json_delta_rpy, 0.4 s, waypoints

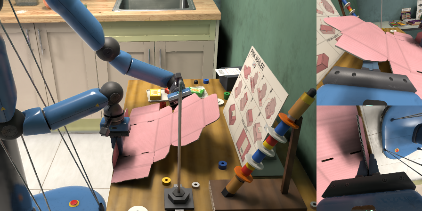R 363 -66 17, 2 1 -100, -100 -1 -2, 7. L 596 107 76, 23 -97 -11, -94 -19 -28, 0. Base. Camera 600 -1089 753, -8 88 -48, 100 8 -2

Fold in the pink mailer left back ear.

{"right": {"position": {"x": -0.6, "y": -0.7, "z": -6.8}, "rotation": {"roll": -0.3, "pitch": 1.6, "yaw": 0.1}, "grip": 0.00}, "left": {"position": {"x": -39.6, "y": 4.2, "z": 33.7}, "rotation": {"roll": -2.4, "pitch": -0.4, "yaw": -6.1}}, "base": {"forward": 0.2, "left": 0.1, "turn_left": 0.0}}
